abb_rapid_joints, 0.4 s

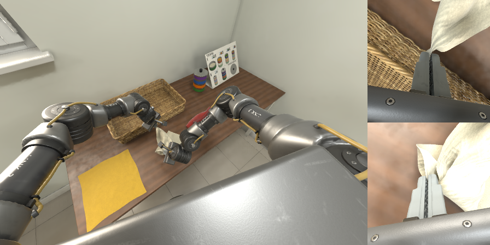R joints 67 14 -126 106 -16 -59 90, 440 -17 75, 51 32 -80, 79 -55 28, 2. L joints 76 -2 -109 61 -54 -17 11, 618 1 119, 31 -10 -95, -59 76 -27, 2. Torso joints 899. Base. Camera 120 -23 786, 56 -19 -81, -32 -95 0
T_ROB_R: MoveAbsJ [66.9,13.5,-125.7,105.7,-16.2,-58.7,90.2], vmax, fine, tool0;
T_ROB_R: g_MoveTo 1.7;
T_ROB_L: MoveAbsJ [75.9,-1.5,-108.7,60.9,-53.9,-17.4,10.6], vmax, fine, tool0;
T_ROB_L: g_MoveTo 2.0;
Set_torso [899.4];
Set_base [0.0,0.0,0.0];

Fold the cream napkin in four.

T_ROB_R: MoveAbsJ [68.3,15.8,-125.3,109.1,-15.1,-59.8,71.5], vmax, fine, tool0;
T_ROB_R: g_MoveTo 2.9;
T_ROB_L: MoveAbsJ [76.4,2.0,-106.5,66.1,-54.3,-20.9,16.2], vmax, fine, tool0;
T_ROB_L: g_MoveTo 3.4;
